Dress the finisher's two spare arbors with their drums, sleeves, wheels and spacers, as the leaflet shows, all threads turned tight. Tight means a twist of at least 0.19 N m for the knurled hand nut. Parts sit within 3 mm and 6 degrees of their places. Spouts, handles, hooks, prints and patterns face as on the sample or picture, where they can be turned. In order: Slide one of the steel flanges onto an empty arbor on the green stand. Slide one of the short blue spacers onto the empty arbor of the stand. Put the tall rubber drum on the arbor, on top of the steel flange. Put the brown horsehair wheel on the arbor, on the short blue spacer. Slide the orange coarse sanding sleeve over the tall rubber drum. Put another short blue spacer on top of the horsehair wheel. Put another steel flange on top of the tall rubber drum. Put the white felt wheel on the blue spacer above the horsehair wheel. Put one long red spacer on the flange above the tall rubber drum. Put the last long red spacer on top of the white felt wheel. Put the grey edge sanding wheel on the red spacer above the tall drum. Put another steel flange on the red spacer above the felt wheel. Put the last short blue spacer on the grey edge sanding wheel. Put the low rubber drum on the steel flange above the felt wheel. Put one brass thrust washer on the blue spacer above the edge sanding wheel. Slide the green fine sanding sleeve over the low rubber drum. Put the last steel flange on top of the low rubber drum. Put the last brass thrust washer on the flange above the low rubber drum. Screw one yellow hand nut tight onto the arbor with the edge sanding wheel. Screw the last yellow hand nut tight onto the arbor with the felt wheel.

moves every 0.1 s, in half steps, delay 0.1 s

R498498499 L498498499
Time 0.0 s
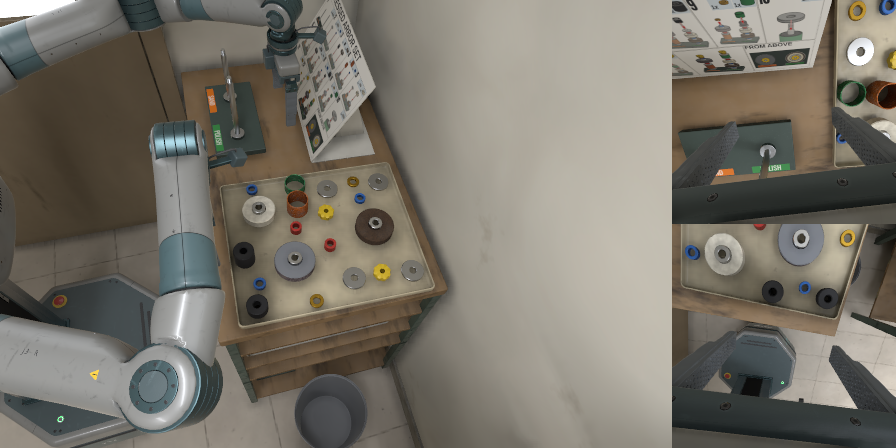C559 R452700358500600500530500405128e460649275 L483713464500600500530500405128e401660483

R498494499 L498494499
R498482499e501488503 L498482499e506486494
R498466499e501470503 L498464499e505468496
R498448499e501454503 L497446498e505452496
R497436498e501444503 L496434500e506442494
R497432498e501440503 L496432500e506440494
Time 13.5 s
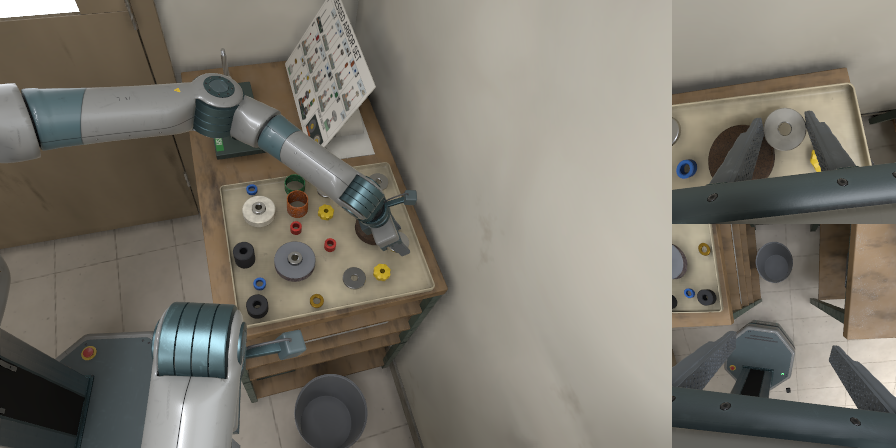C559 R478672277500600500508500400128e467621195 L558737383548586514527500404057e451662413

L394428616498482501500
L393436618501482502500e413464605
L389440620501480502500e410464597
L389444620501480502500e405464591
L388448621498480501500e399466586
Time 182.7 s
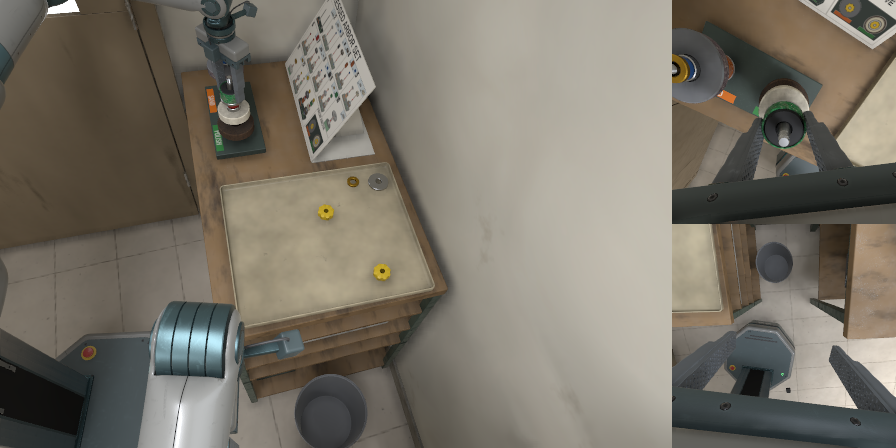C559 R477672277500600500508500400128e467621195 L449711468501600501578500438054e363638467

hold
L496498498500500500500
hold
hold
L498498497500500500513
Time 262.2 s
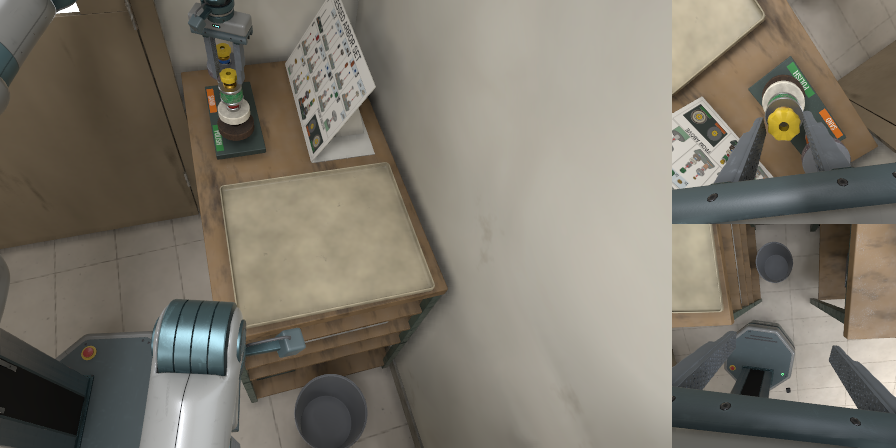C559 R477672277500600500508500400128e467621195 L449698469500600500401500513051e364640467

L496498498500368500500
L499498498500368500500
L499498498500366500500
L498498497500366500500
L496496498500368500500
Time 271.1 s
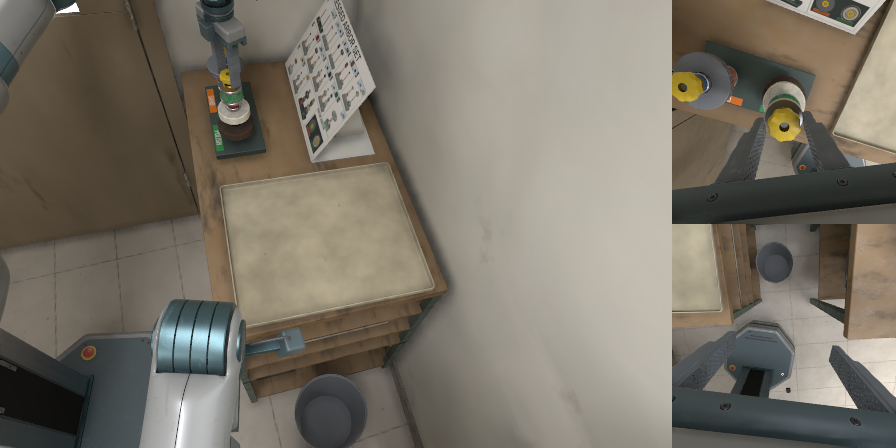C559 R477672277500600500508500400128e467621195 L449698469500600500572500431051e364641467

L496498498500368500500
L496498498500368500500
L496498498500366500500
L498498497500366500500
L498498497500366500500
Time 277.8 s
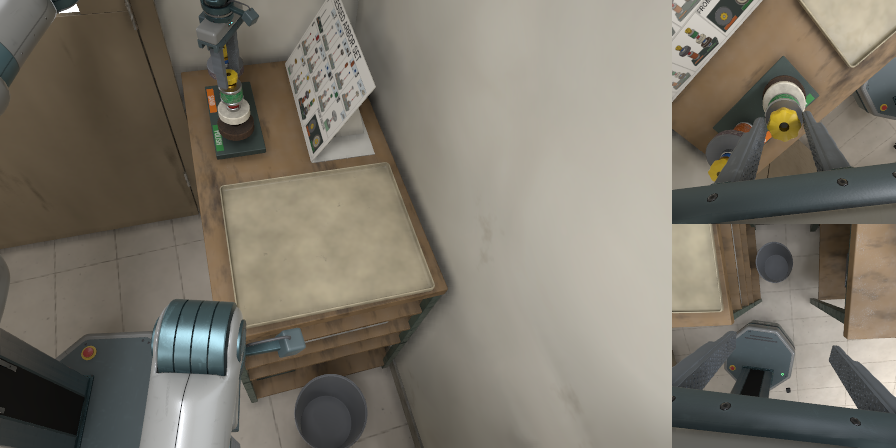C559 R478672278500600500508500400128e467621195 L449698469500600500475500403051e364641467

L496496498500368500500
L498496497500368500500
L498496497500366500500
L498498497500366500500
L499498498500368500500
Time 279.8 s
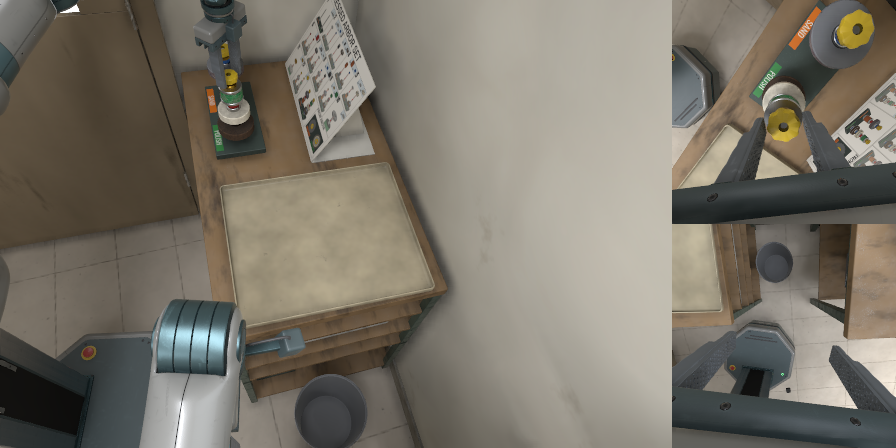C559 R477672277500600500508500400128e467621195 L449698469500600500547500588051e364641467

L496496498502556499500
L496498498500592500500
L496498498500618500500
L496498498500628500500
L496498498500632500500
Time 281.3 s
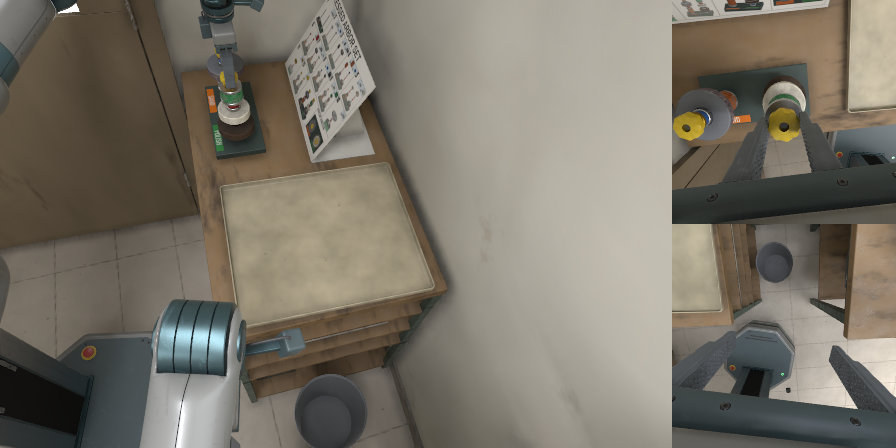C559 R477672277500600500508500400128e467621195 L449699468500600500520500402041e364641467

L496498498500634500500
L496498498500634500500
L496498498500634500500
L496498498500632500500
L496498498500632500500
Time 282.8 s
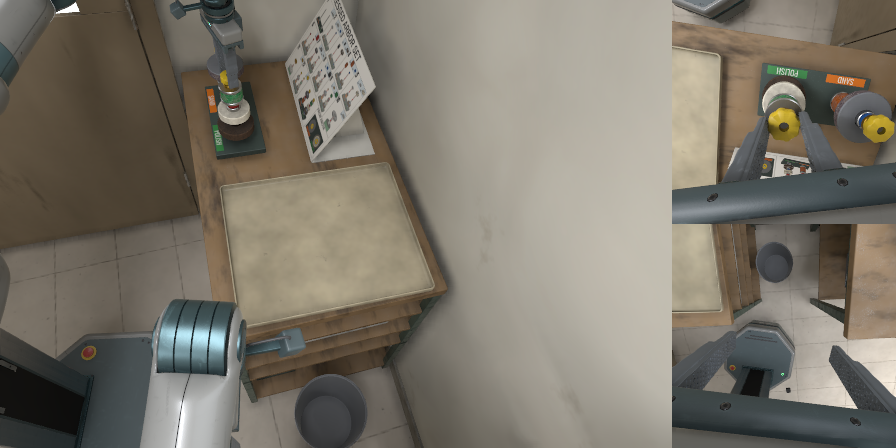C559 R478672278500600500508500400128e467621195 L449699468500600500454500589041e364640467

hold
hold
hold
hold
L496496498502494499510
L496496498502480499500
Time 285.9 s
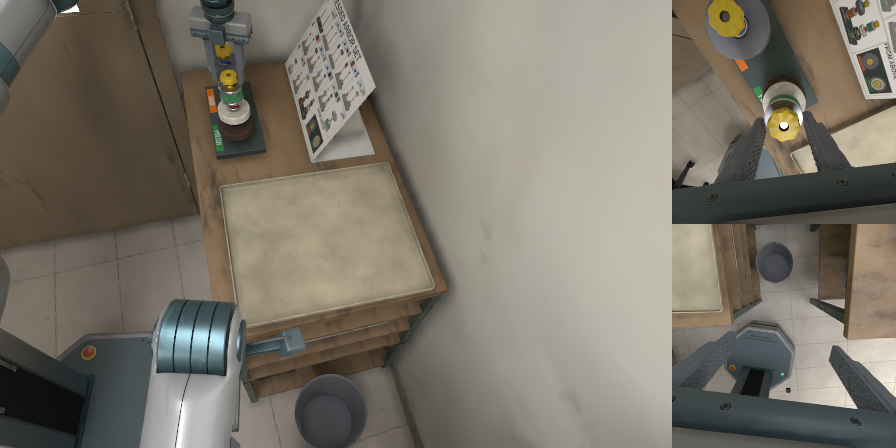C559 R477672277500600500508500400128e467621195 L449699469500600500600500500051e364641467

L498498497500366500500
L498498497502368499500
L498498497502374499500
L496496498502410499500
hold
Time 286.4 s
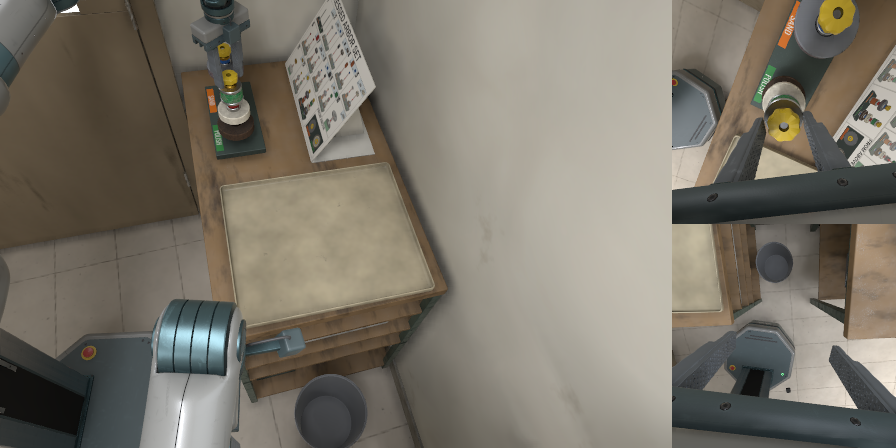C559 R477672278500600500508500400128e467621195 L449699468500600500559500581051e364641467

L496496498500482500500
hold
L499498498
hold
hold
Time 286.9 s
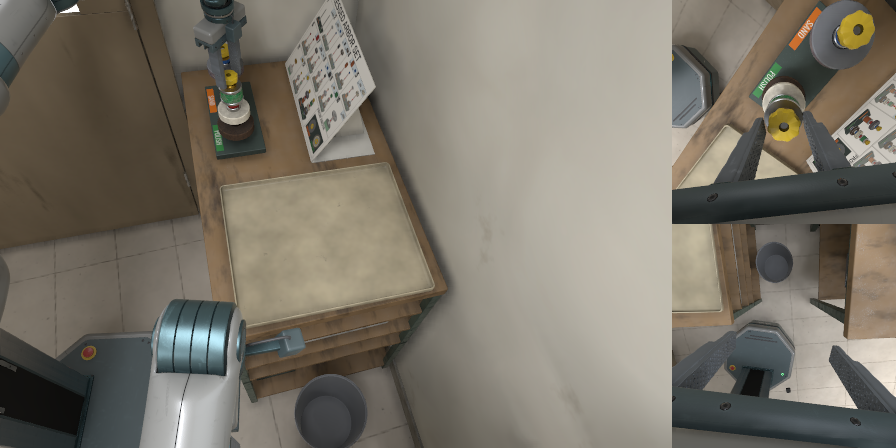C559 R477672277500600500508500400128e467621195 L449699469500600500547500588051e364641467

hold
L496498498500506500479
L496498498500520500500
L496498498500554500500
L496498498500590500500
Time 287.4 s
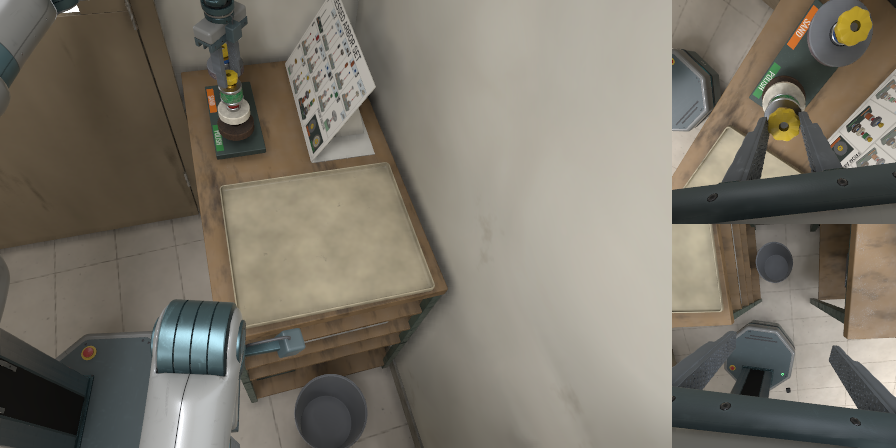C559 R477672277500600500508500400128e467621195 L449699468500600500553500585041e364642467

L496498498500616500500
L496498498499626498500
L496498498500630500500
L496498498500630500500
L496498498500632500500
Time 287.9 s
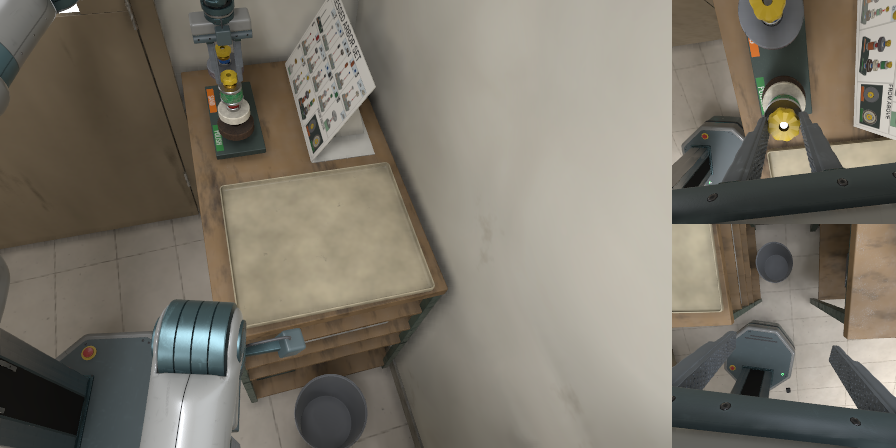C559 R478672277500600500508500400128e467621195 L449699468500600500598500518041e364641467

L496498498500632500500
L497498500500632500500
L497498500500630500500
L497498500500630500500
L497498500500630500500
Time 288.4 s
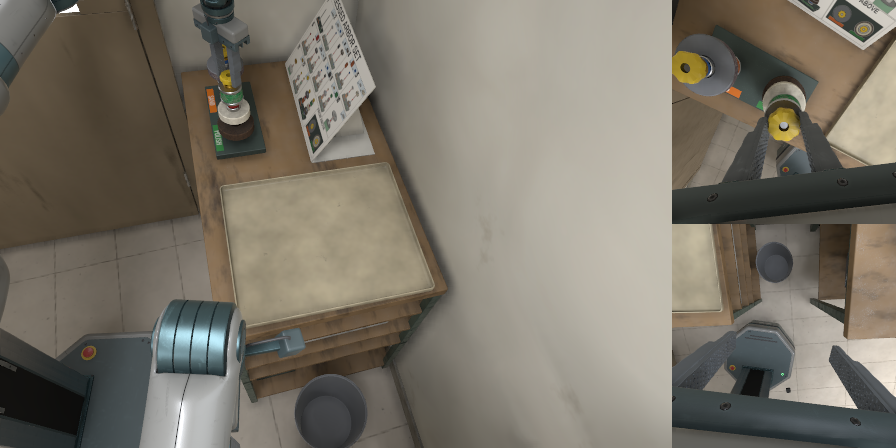C559 R477672277500600500508500400128e467621195 L449699468500600500572500431041e364641467

L497498500500632500500
L496498498500632500500
L496498498500632500500
L496498498500630500500
L496498498500630500500
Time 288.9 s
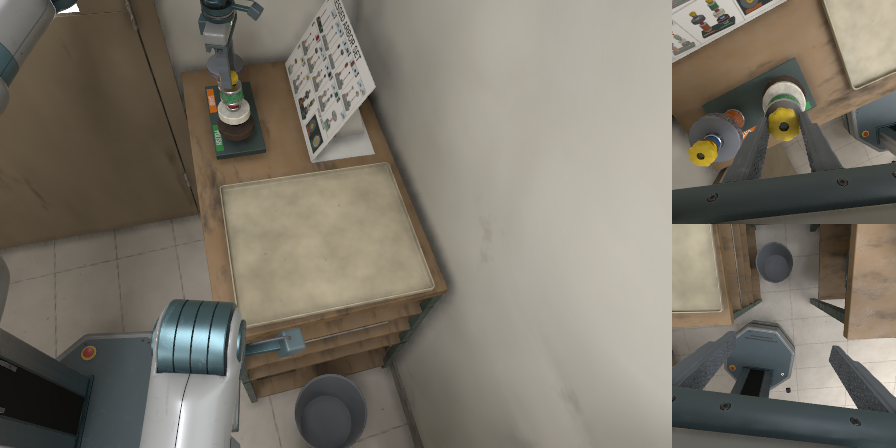C559 R478672278500600500508500400128e467621195 L449699468500600500486500401041e364641467

L496498498500630500500
L496498498500632500500
L496498498500632500500
L496498498500632500500
L496498498500632500500
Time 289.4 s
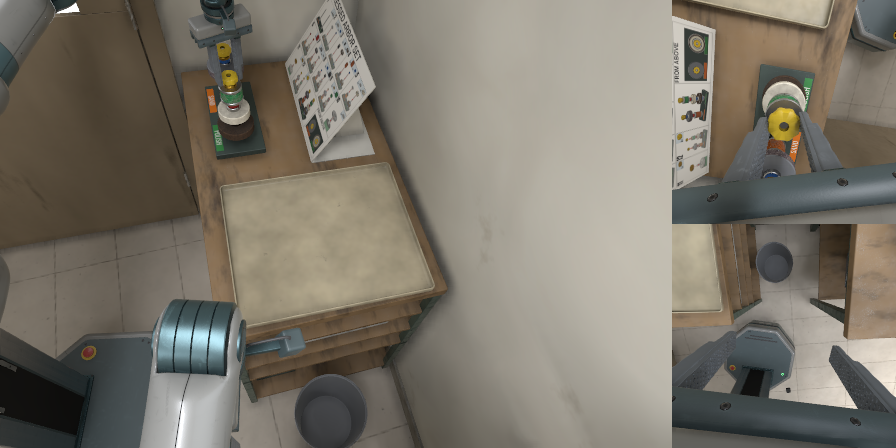C559 R477672277500600500508500400128e467621195 L449699468500600500411500454041e364641467

L496498498500630500500
L496498498500626500500
L496498498500604500500
L496498498500578500500
L496498498500558500500
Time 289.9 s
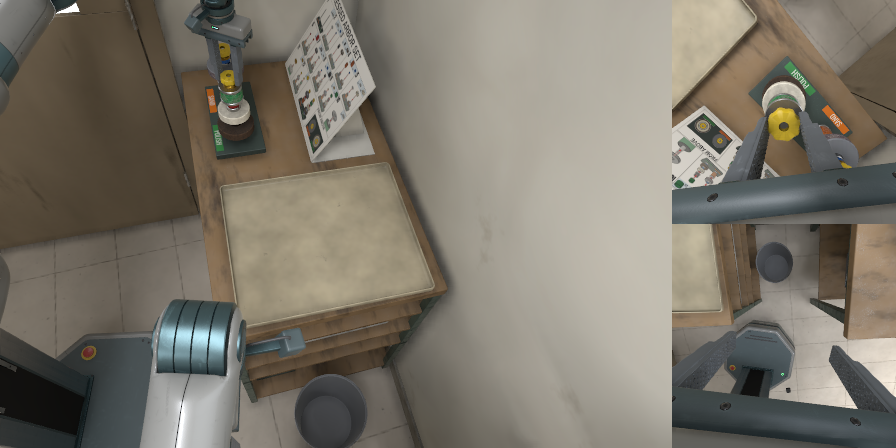C559 R478672277500600500508500400128e467621195 L449699468500600500407500538041e364641467

L496498498500550500500
L496498498500548500500
L496498498500544500500
L496498498500532500500
hold
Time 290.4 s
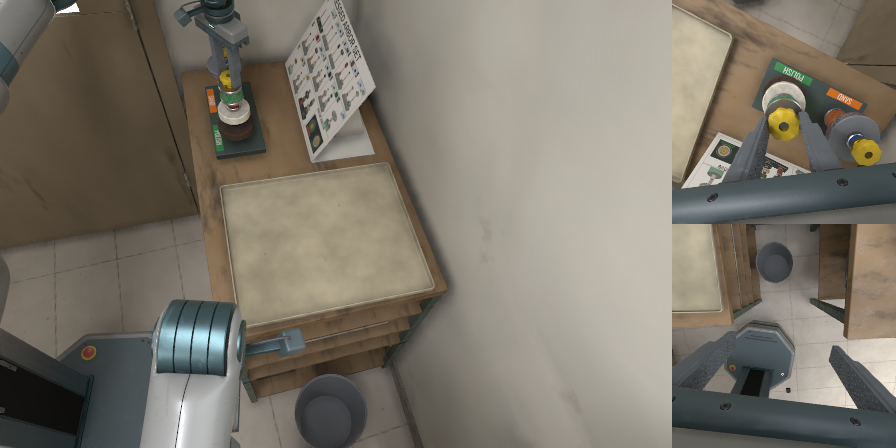C559 R478672277500600500508500400128e467621195 L449699468500600500427500568041e364641467

hold
hold
hold
L496498498500526500500
L496498498500546500500
L496498498500544500500
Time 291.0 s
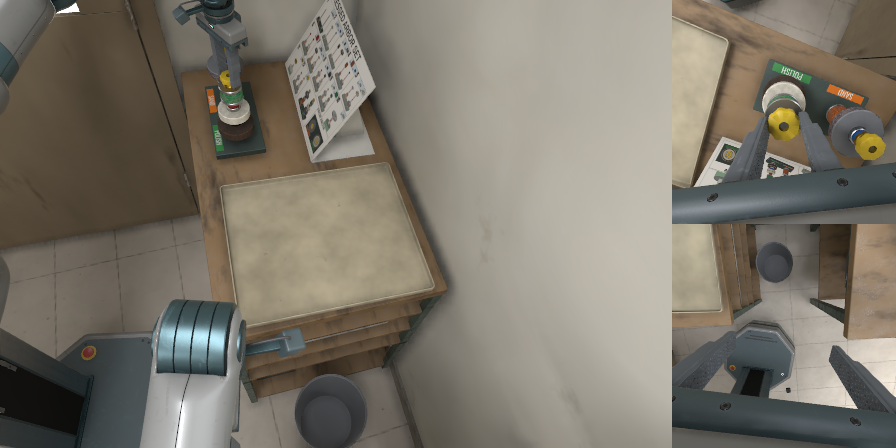C559 R478672277500600500508500400128e467621195 L449699468500600500432500573041e364641467

hold
hold
hold
hold
L496498498500504500529
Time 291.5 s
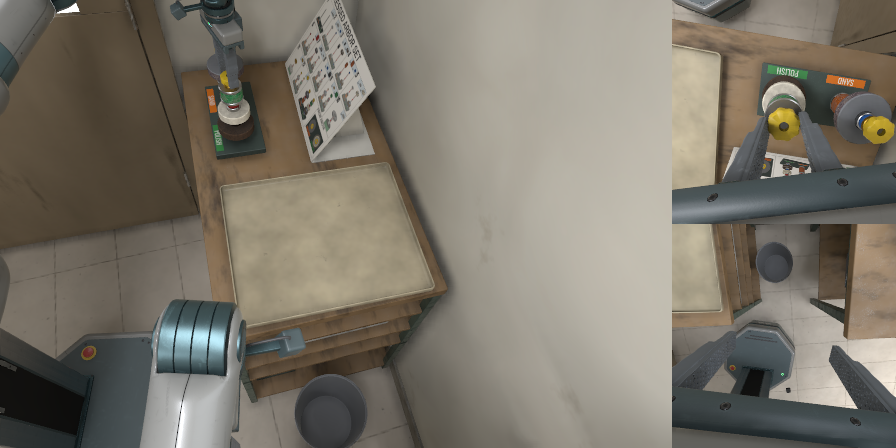C559 R478672277500600500508500400128e467621195 L449699468500600500446500584041e364641467

hold
L496496498
hold
L498492497502500499500
L499478498
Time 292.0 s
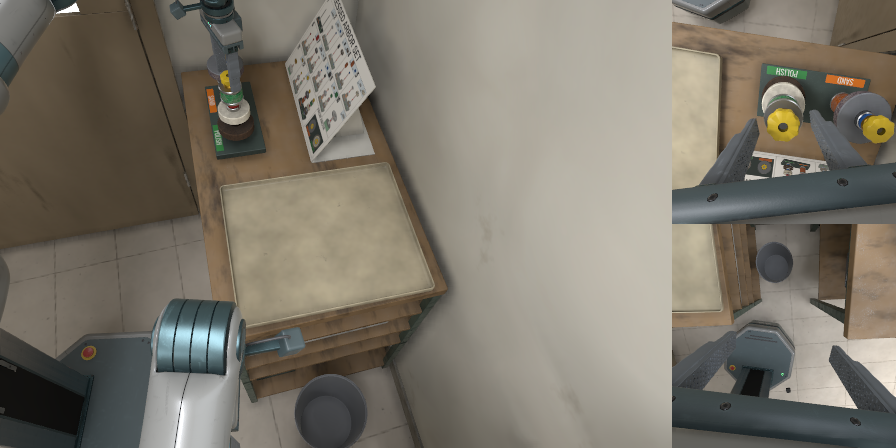C559 R477672278500600500508500400128e467621195 L449699469500600500447500585070e364641467

L499456498
L499428498e522516499
L498408497e530522498
L496402498e538520497
L496410498e542518497
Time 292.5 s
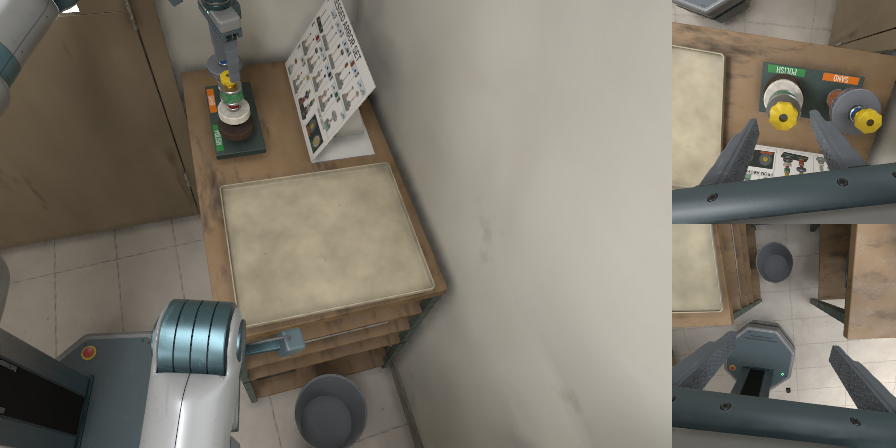C559 R477672278500600500508500400128e467621195 L449689469501600500447500585070e365641467

L496438498e530510498
Le523508498
hold
hold
hold
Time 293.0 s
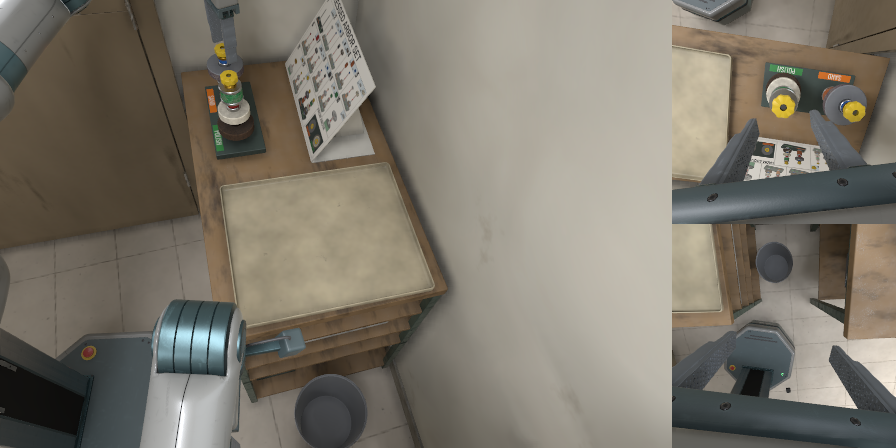C559 R477672277500600500508500400128e467621195 L449678469500600500447500585070e370643467

hold
hold
L498498497
L498498497500500500500
hold
L499498498
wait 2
L498498497
hold
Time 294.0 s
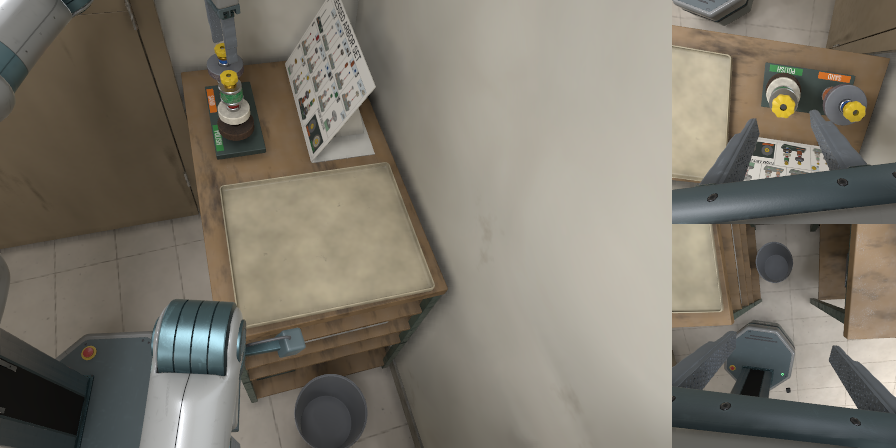C559 R477672278500600500508500400128e467621195 L449678469500600500447500585070e370643467

hold
hold
hold
hold
hold
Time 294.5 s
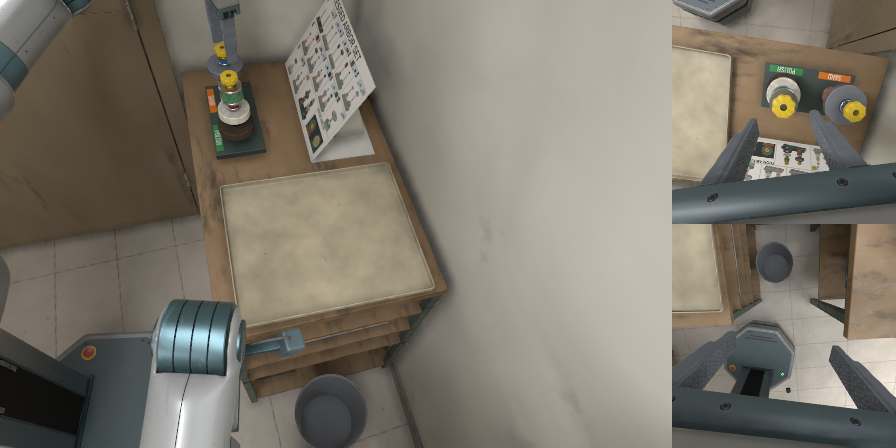C559 R477672277500600500508500400128e467621195 L449678469500600500447500585070e370643467

hold
hold
hold
hold
hold
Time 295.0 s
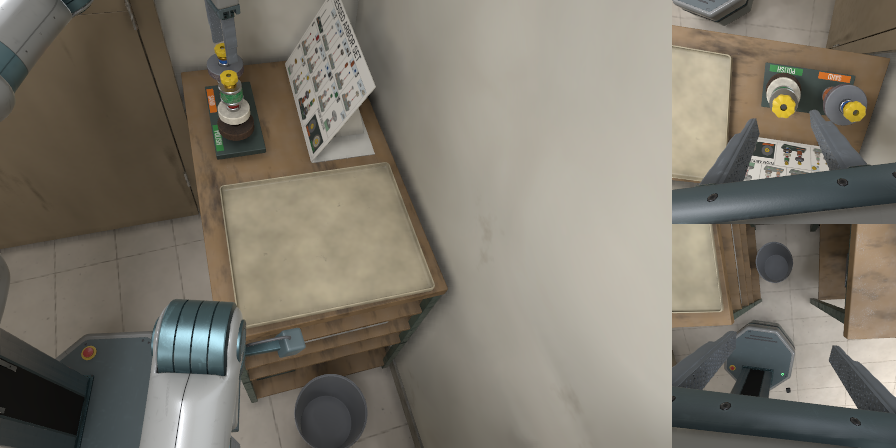C559 R477672277500600500508500400128e467621195 L449678469500600500447500585070e370643467

done
